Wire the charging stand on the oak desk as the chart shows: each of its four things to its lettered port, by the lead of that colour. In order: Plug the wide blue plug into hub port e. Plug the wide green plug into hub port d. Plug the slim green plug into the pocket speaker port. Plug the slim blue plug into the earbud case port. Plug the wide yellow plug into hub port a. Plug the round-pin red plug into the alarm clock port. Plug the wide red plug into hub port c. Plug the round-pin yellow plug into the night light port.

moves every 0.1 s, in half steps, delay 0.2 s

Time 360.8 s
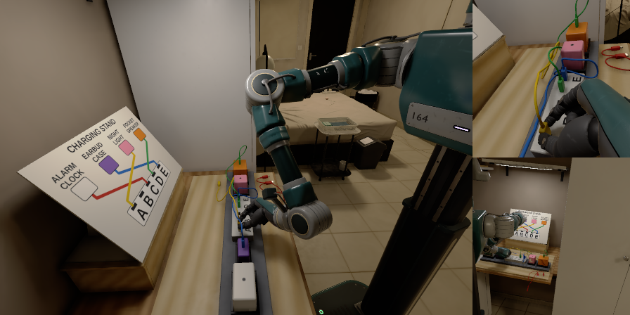C529 R497615362426567503504499600002t516536624i516560625m507545563r490543556l478541551e516530388

hold
hold
hold
R502512499
R502514499
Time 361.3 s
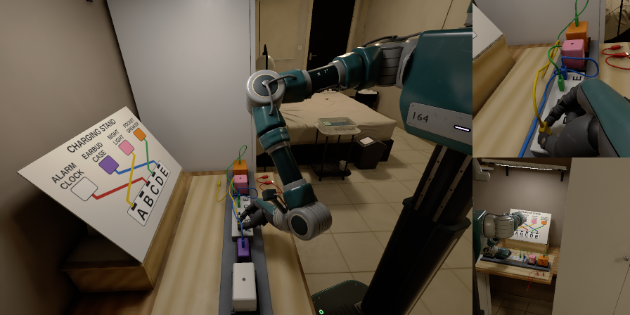C529 R497615362425567503504499600002t516536624i517560625m507545563r490543556l478541551e516531388

R503516497
R502512499
R504510499
Re502516509
R504510499
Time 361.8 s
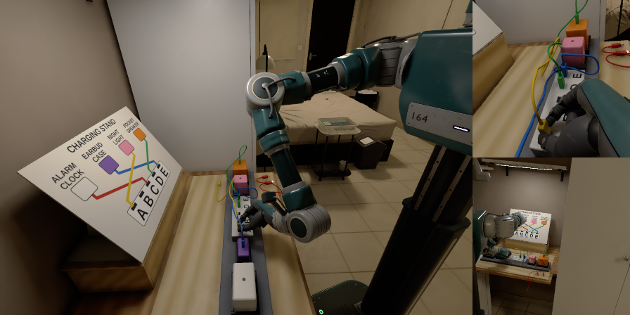C529 R497617362426567503504499600002t516536624i517560625m507545563r490543556l478541551e517532388

hold
R502510499
hold
Rt500524490i503475489
R502506499t500508497i501491497
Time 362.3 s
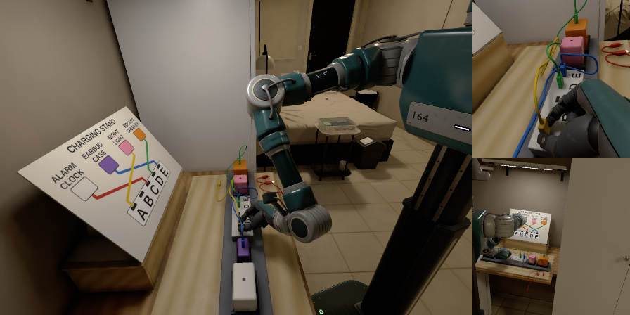C529 R497617362425567503504499600002t517536624i517560625m507545563r490543556l478541551e517534389

R502504499t500499500i499500500
R500500500t499499500i498501500
R503498500t499498500i499501500
R503490500t500498500i500502500
R502482499t500497500i500503500
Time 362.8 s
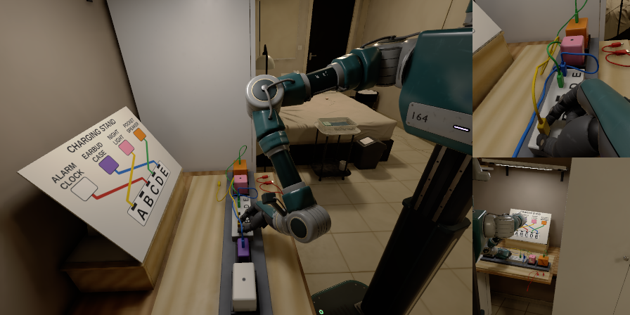C529 R497618362426567503503499600006t517533624i517562626m507545563r490543556l478541551e517533389

R500474500t500498500
R500472500t499497500i499501500m500499504r500498503l500500502
R500476500m500499506r500499503l500499503
R502482499t499499500m499500506r501497504l501498506
Ri499500500m499500503r500499505l501498505
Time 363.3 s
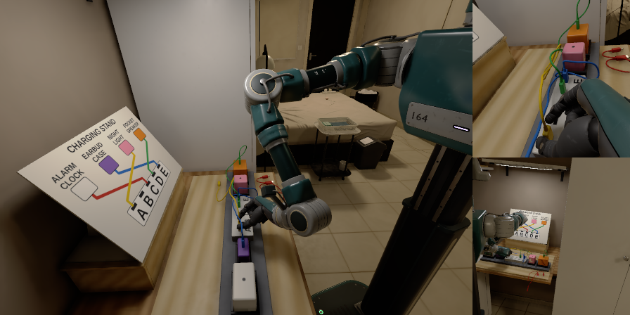C529 R496612362426567503503499600010t516529624i516565626m507544566r490542559l478541553e516529391

Rt499500500m500500502r500499505l500500503
R503498500m500500502r500500504l500500502
Rm500500502l500500502
Rt500503500i500496500m500500504r500500502
Rt500505500i501494500
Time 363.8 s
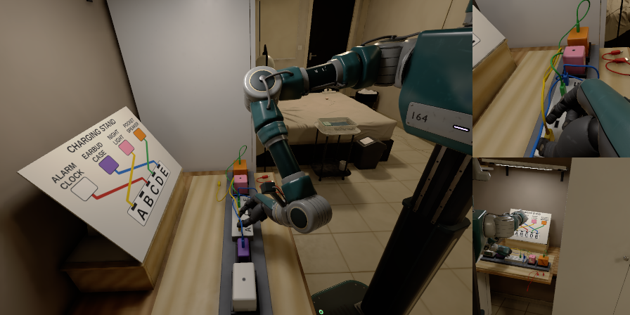C529 R496611362426567503504499600011t515529624i515565626m506544571r490540565l478539559e516529391

R503500497i501493500
Rt500504500i501493500
Rt499504500i500494500
Rt499504500i500493499
Rt500504500i501493499
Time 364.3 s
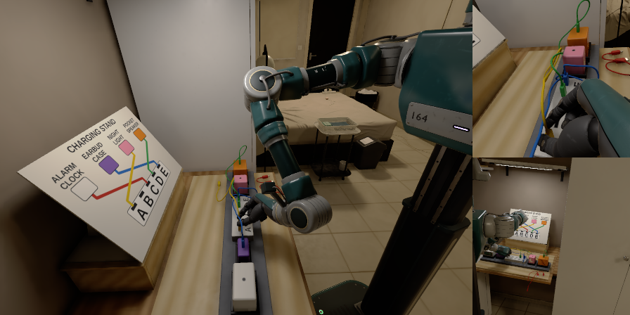C529 R497611362426567503504499600000t515535624i516556626m506544574r490540566l478539559e516529391

Rt500505500i500498500
Rt501510497i502489496m500500499r500500499l501500499
Rt502521492i504478491m500500497r500500497l501500497
Rt503529487i506470485
Rm500500497r500500497
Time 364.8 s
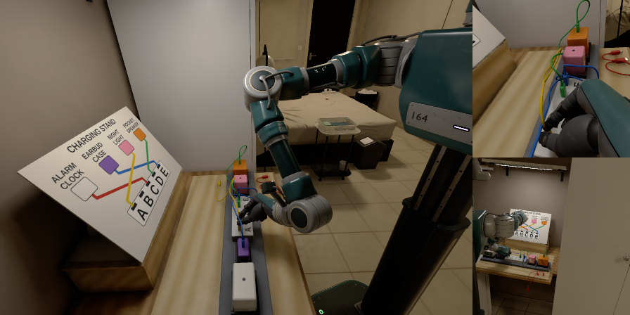C529 R497611362426567503504499600000t515538625i516553626m506544573r490540565l479539558e516529391

Rm500500497r500500497l500500498
Rm500500497l500500498
Rm500500497r500500497l501501498
Rm500500497r500500497l501501498
hold
R502502496m500500497r500501497l500500498
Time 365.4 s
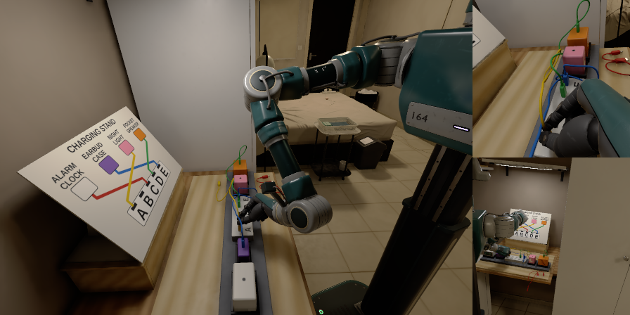C529 R497611362426567503503499600000t515538625i517552626m507544567r490540560l479540554e516529391

R500504497
R500508497
R502510499m500501498r499501499l500501499
R502510499
R503512500
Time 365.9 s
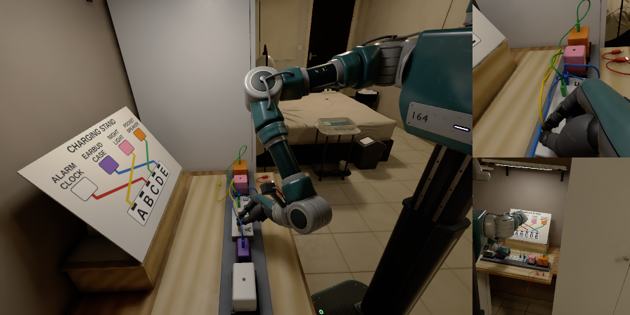C529 R496611362426567503504499600000t515539625i517552626m507544564r490541557l479541552e516529391

R503516500r500502499
R503516500
R503518500
R503514500
R503516500
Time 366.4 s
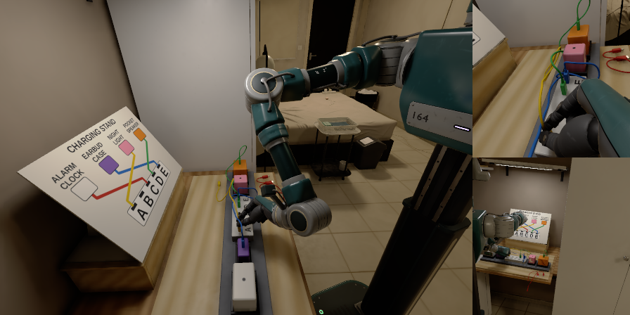C529 R496612362425567503504499600000t515539625i517552626m507545562r490543556l478541551e516530390

hold
hold
R503510500t502527488
R503504500t501519492i503480491m500499503r500499502l500500501
R503502500t500503498i500499498m500498507r500499504l500499503
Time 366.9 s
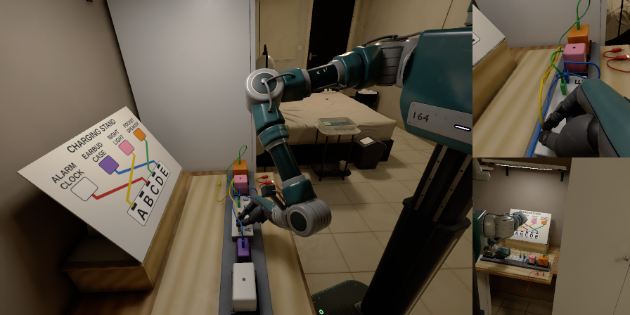C529 R496613362425566503504499600000t516539624i517552626m507545562r490543556l478541551e516530390

R504502499t499492500i498510500m500500508r500497507l500499505
R510496499t499490500i498512499m500501507r500498507l500499504
R521490500t499489500i498512499m500500506r500499505
R533476498t500495500l500500502
R538470498t500499500i499501500m500499501r500500502
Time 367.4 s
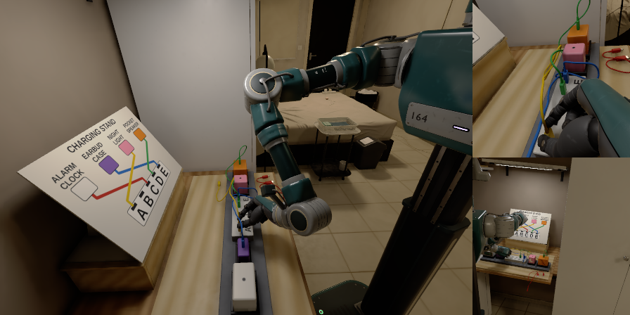C529 R498612362426567503503499600009t515530624i516564625m507544573r490540564l478540556e516530391

R527476497t500501500
Ri500498501l501500501
hold
hold
Rl500499501
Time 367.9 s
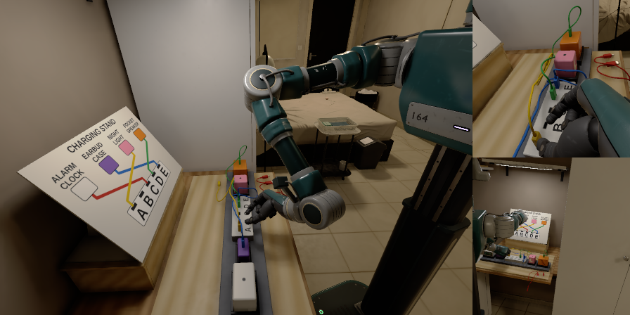C529 R502608362426567503503499600010t515529624i515565626m507543574r490540566l479540558e516528391

hold
R512488505497500497500t500498501i500502500
R528468513494502487500
R534458529486506469500t500498500
R528466550479512452500
R518478569474514437500
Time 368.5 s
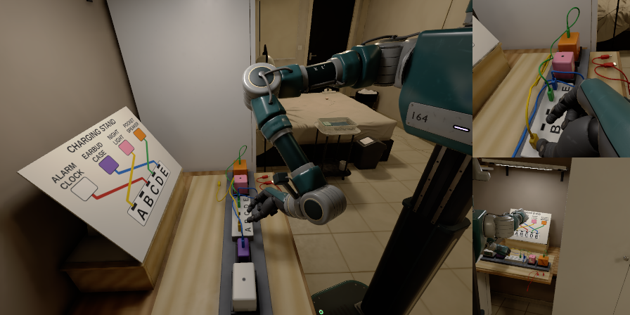C529 R506604364430572501504502600012t515527625i515566626m507543574r490540566l478539559e515523397

R513486579470514430500
R512490583468512430500
R512494586467512433500
R513500593471510437500
R513506600475506442500
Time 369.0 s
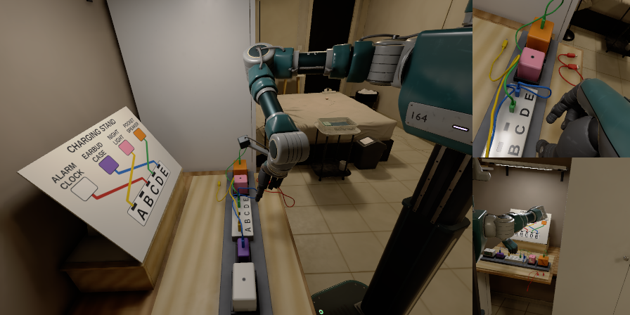C529 R512601382478596485522520595013t515527624i515566626m507543574r490540566l478539559e523515438

R514512610482498449500
R516518621486488459500
R519524627495476473500
R522530627504466486500
R522532619514454498500
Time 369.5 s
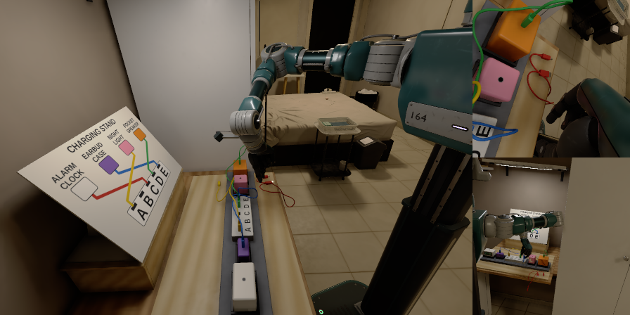C529 R517604409521592468531525592013t515527624i515566626m507543574r490540566l478539559e541517463

R521536612524444506500
R518540596528440507500
R515544580529444506500e522522513
R509550556525458504500e504524502
R507556529517476504500
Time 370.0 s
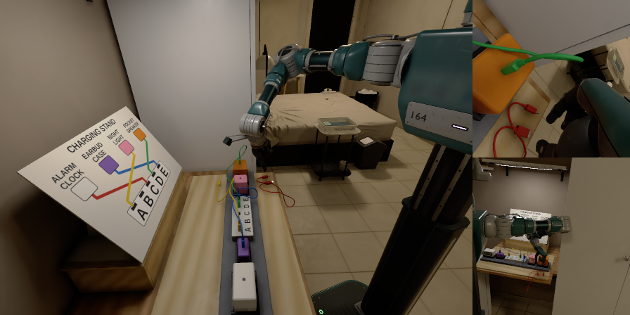C529 R522613439531595493490510599013t515527624i515566626m507543574r490540566l478539559e552520471

R501546507508488503500
R502524499
hold
hold
hold
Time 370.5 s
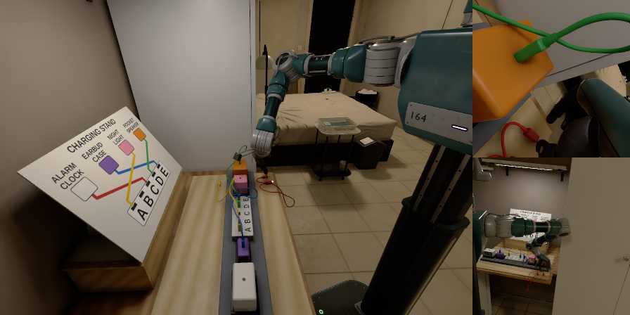C529 R523623445530595508475500597013t515527624i515566626m507543574r490540566l478539559e549524469

hold
R502518496t500501500i500499500
R502536496e492524491
R502536496
R502524499
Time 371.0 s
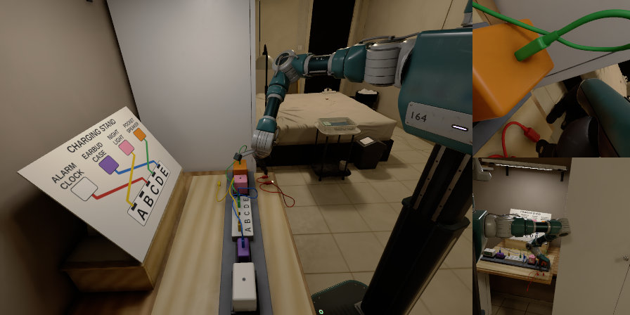C529 R523625445530595508475500597013t515527624i515566626m507543574r490540566l478539559e548526468

R502514499
R504510499
hold
hold
Rt500504500i500494500
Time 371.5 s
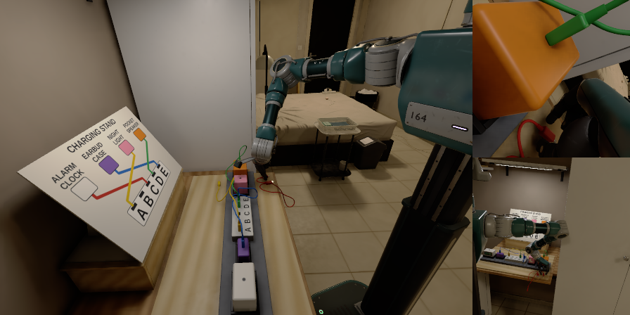C529 R522630445529595508475499597012t515528624i515565626m507543574r490540566l478539559e547528467

hold
Rt501505500i501493500
Rt500504500i501492499
Rt500504500i501491499
Rt500504500i501490499
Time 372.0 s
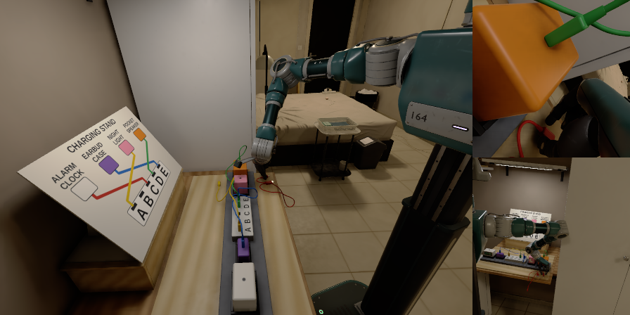C529 R522630445529595509475499597006t515532624i515563627m507543574r490540566l478539559e547528467

Rt500504500i501490499
Rt500504500i502489498
Rt500501500i501491498
Rt500505498i502486496r500500499
Rt501510496i503482494m500500497r500500497l501500497
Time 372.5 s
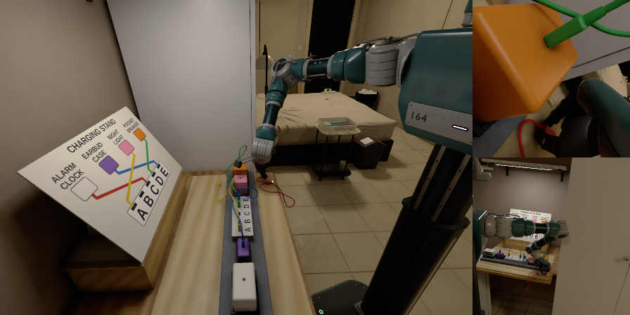C529 R522630445529595509475499597001t515536625i515560628m507543574r490540566l478539559e547528467

Rt501512496i503480493
Rm500500497r500500497
Ri503480493m500500497r500500497l501501498
Rm500500497r500500497l501501498
Rm500500497r500500497l500500498
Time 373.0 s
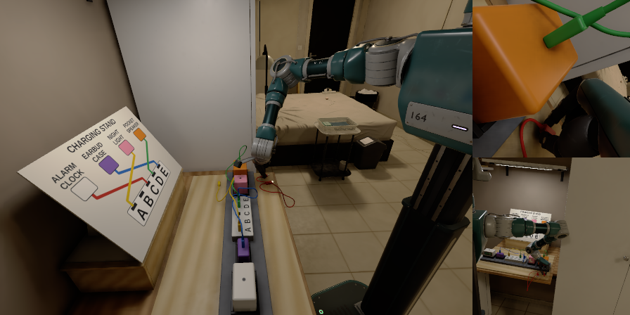C529 R522630445529595509475498597000t515538624i515559627m507543570r490540562l479539556e547528467

Rm500500497r500500497l500500498
R505504493499484496500t501509497i503482494m500500497l500500498
R505504490502456487500t501508498i503483495m500500497r500501498l500501498
R505504488507432481500t501507498i503484495m500500497r500501498
R505506488511424477500t501506498m500501498l500501499
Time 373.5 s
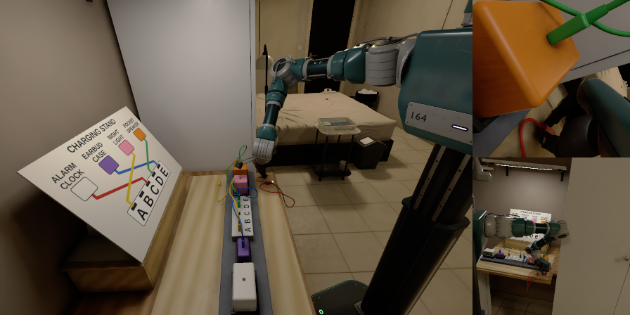C529 R523630445531594514463498593000t515537624i515559627m507544565r490540558l479540553e546528466

R505506488517428474500i502486496r500501499l500501499e491514489
R507508486521440476500r499502500
R506508489523456477500t500507498i502488496m500500501
R505508490524470479500l500500501
R505508493519484486500i502487496
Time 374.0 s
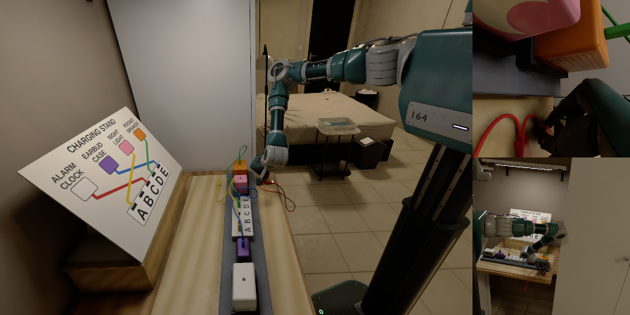C529 R523630445534582547420499560000t516536624i515558627m507544563r490542557l478542551e542531462

R505506493509492492500
hold
Rm500500501
hold
hold
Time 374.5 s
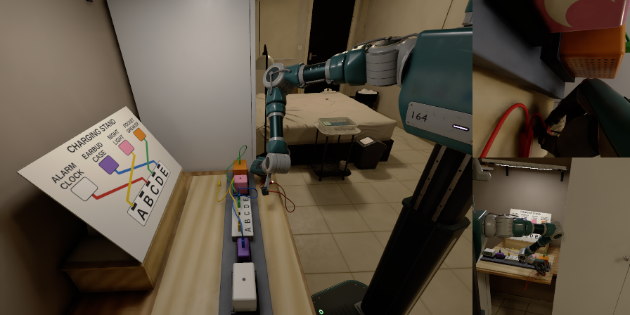C529 R523630444535575557416499553000t516536624i515559627m507544565r490542558l478542552e539533458

R504504499t500511497i503483495r500500501l501499501
R504502502t501516494i504477491r501500500l501500500
R504498502t501517494i504477491m500500499r500500499
R504492499m500500498r500501498l500501499
R506482495t502517494
R508466493497502500500l500500499
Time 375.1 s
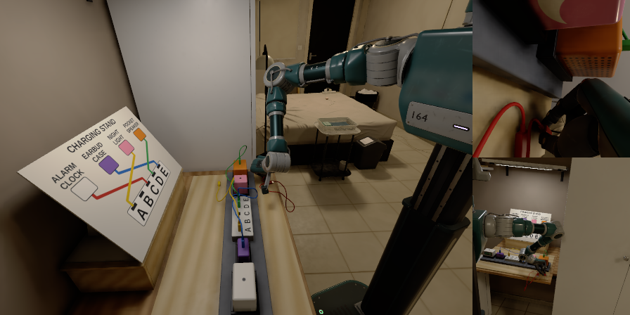C529 R523630445535575556415499553000t514537624i520557627m507544564r490542557l478542552e540533459

R507446483492508497500t505512496i498484494m500501499
R508434466483518493500t506507498i497489496r500500499
R503428446474528488500t507509498i498488496
R503428431468538485500t505511497i501489497
R501432419466544482500t502514496i502487496
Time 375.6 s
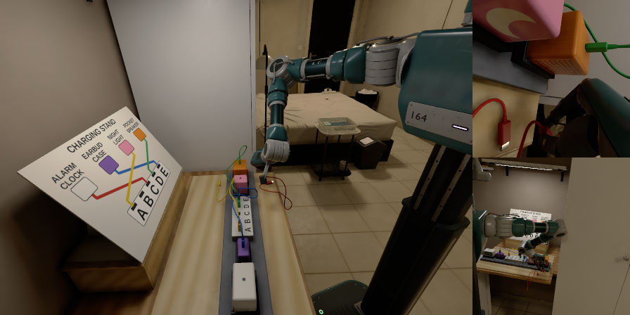C529 R525617438544579543422510562002t516534625i516556627m507545563r490543556l478542551e544526465

R501436414466548482500t501515495i503485495
R503440409467552481500t501517494i503483494
R503444407469556482500t501518493i503482493
R502446402473556484500t501520492i503480492e480486483
R501448401477556486500t500519493
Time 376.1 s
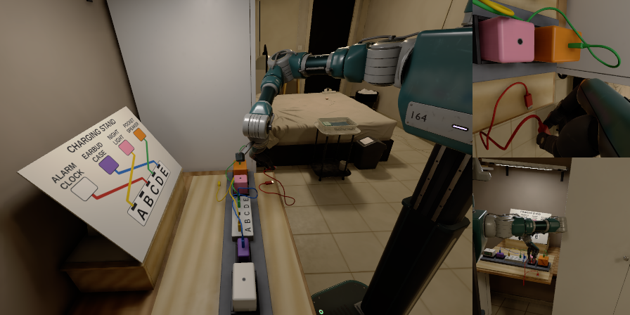C529 R526601415564577496457540581001t517535625i516557627m507545563r490543556l478542551e542522464

R501448398481556487500t500518494i502479492
R501452395485554489500t502517494i499478491
R500456394492552494500
R497460391497548500500t506518494i502480492
R494464391505544506500e459488451
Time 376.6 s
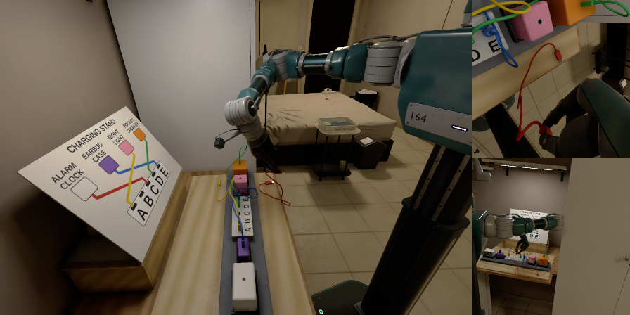C529 R525588388558568455500555584000t514536624i517557627m507545563r490543556l478542551e536520457

R492470388511538512500e450486432
R489478387517532522500t503516494i503483494e445482413
R486486390523526533500t501511497i502489497e444480397
R483496393530518543500t500510497i501490497e445470377
R481504397532510552500t500510497e452468361
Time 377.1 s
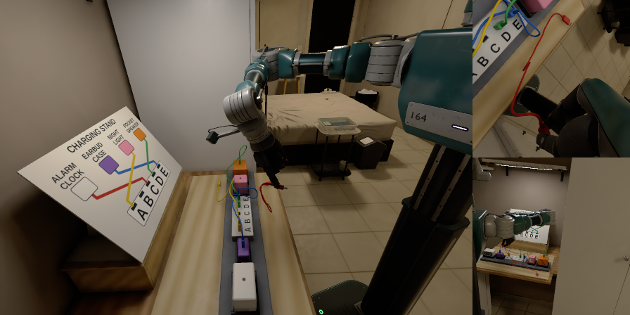C529 R521582360531580449519547586001t518535625i516557627m507545563r490543556l478542551e523516438

R479512407533502559500m500499501e464472353
R481516418533496562500t500511496i502488496
R482522428531492563500t500513496i502486496
R482526434527490564500t500515495i503485495
R481530439524486564500t500516494i503483494m500501499
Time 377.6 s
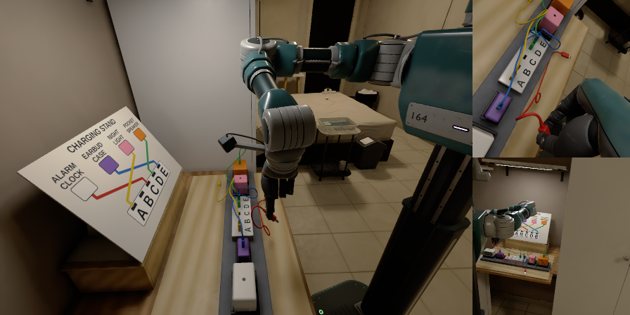C529 R513586338486596475502526597001t518535624i516557627m507545563r490543556l478542551e514510400

R481534445524484564500t500518494i503481493
R480538451521480564500t501519493i503479492
R479540455517480559500e532548400
R477544462515480553500t501518493
R478548469513482545500e524592458
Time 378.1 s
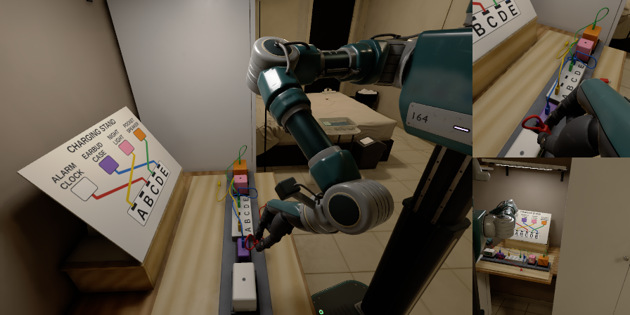C529 R505594324439578487480501598000t517536624i516557627m507545563r490543556l478542551e520515369

R478550482507488529500e513594491
R482550497e507578508
R487532503e502538509
R497514505501500502500t500515495i503482494e501518504
Rt500510497i502487496
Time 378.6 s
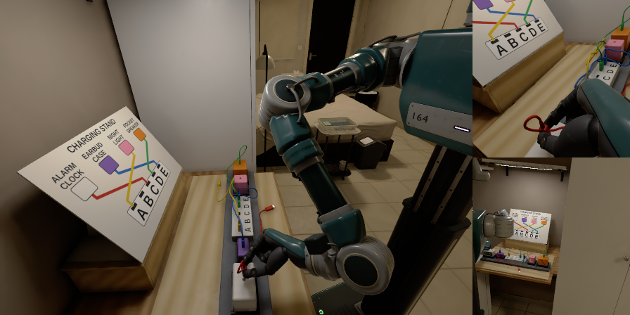C529 R499604320425564485473490596000t517536624i516557627m507546563r490543556l478542551e524532364

Rt500509497i502489496
Rt500510497
R502500499i502489497m500499501
hold
hold
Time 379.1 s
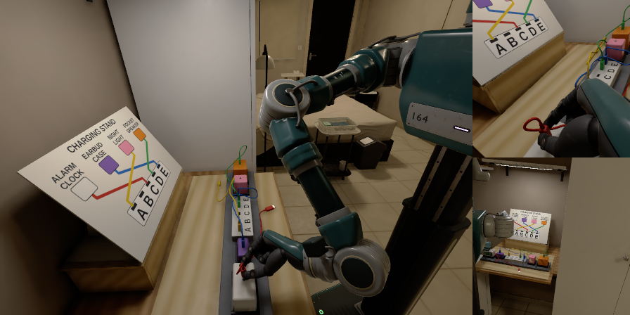C529 R499604320424564486473490596001t515535624i516557627m507545563r490543556l478542551e524533364

hold
R504502502494500505500e498516513
R505506503487500509500e497532521
R504508505e497530524
R503506503495500504500e501524513
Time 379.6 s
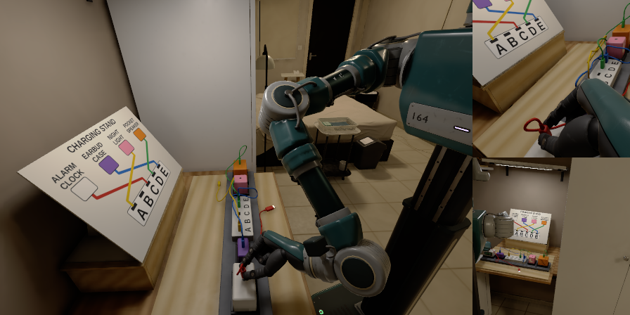C529 R499605320423561483473493596001t515535624i516557627m507544563r490543556l478542551e524536366

R503504500e502520509
R504506499e502518506
Re501510504
hold
Rt502512496i501487496
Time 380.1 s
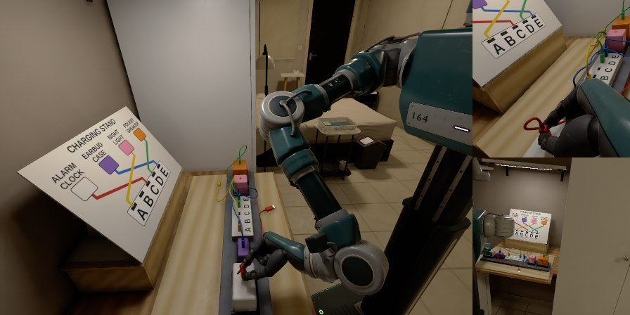C529 R499606320422559482474494596001t515535624i516557627m507545563r490543556l478542551e524540369

Rt502514495i502485495
Rt502516494i502484494m500501499
R502500499t502517494i503482494
Rt502519494i503481493
Rt502518494
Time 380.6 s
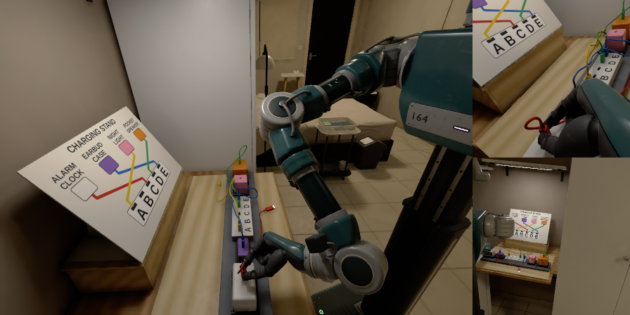C529 R499606320422559482473494596000t516536624i516557627m507545563r490543556l478542551e524540369

Rt502518493i504480492
R502504499t503522491i505476490
R500506497t502519493i503480493
R502508499t501518493i503476490
R503510497t501522491i505472488e504516505
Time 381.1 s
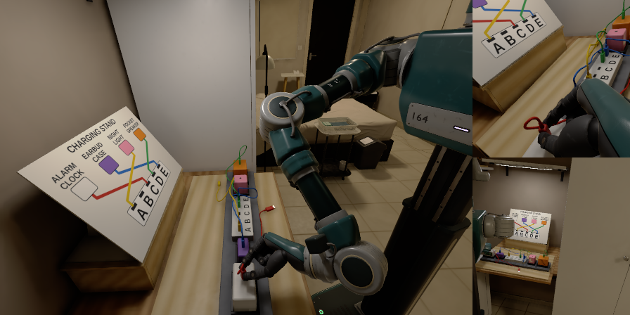C529 R499607320422559482474494596000t516536624i516557627m507545563r490543556l478542551e524541369

R503510497t502526489i506468485e504518505
R500512497t503529487i507466483
Rt503532485i507463480
Rt504535482i508460477
Rt503535482
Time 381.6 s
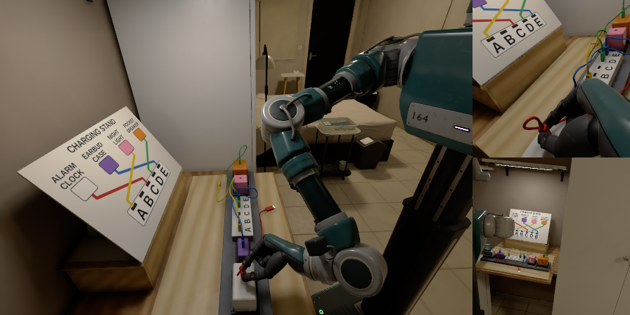C529 R499607320421559482474494596000t517536624i516556627m507545563r490543556l478542551e525543369

hold
Rt503536481i508459475
R503510497t504537481i509458475
R503512497t504537480i509457474
R503514497
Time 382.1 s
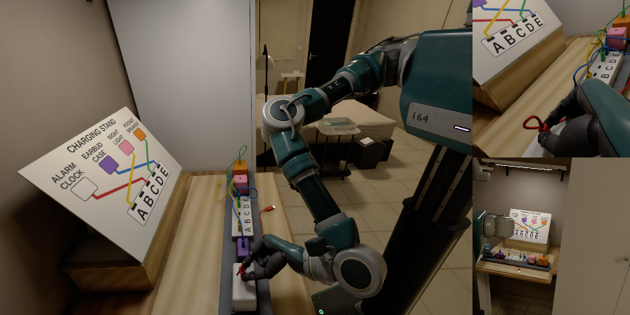C529 R499608320421559482474494596000t517537624i516557627m507545563r490543556l478542551e525543369

R503516497
R503518497
R502514496
hold
hold
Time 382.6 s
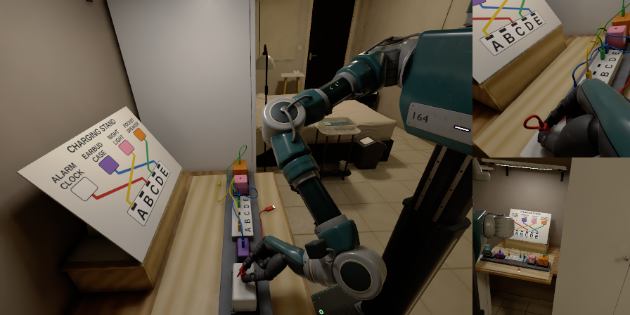C529 R499609320421559482474494596000t517537624i516557627m507545563r490543556l478542551e525544369

R502508499t503533483i508460478m500499501r500500501l500500501
R502504499t500518493i504477490m500499505r500498503l501498502
R502502499t498499499i500500498m499498508r500498505l500499504
R503500500t498492500i499509499m499500506r500498508l500498505
R511496501t498492500i499508498m500500503l500499504
R521488503t498492501i499507499m500500502r500500504l500500502
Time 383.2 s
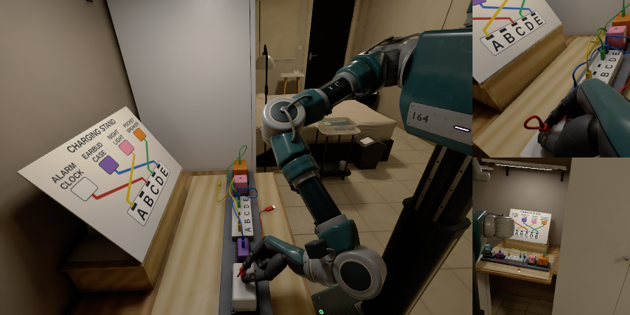C529 R499609320422559482473494596001t517535624i516559626m506544569r490541560l478540554e525543369

R532476506t499498501i499502500m500500502r500500502l501500502e496480495
R536470508m500500502l501499502e495462483
R525476504i500499500m500500502l501499502e495462486
R511490501m500500502
Ri500499500
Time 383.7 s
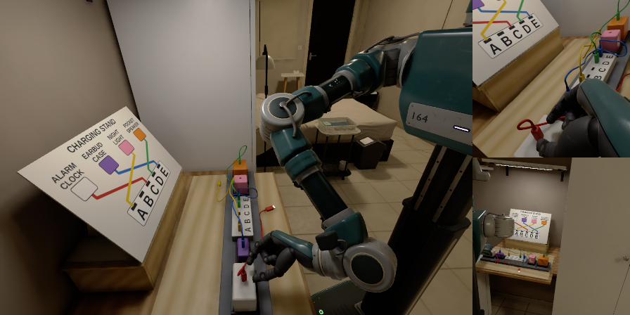C529 R505604321422559482473494596011t515529625i515566625m506544572r490540566l479539558e524538367

hold
hold
R503500500
hold
hold
R503500500
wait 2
R520490520502500493500t500498500i500502500e491478508
R537482545505498482500e480460523
